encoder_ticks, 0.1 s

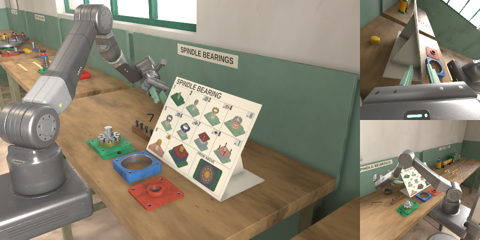R joints -36 62 64 -37 109 113, 561 140 167, -24 -87 -43, -86 -1 50, 36. Torso joints 536. Base. Camera -71 -929 576, 52 77 -37, 83 -56 -2
1642,2753,2770,1628,3285,3339,36,536,0,0,2048

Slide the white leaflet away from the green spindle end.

1650,2748,2795,1625,3265,3345,36,536,0,0,2048
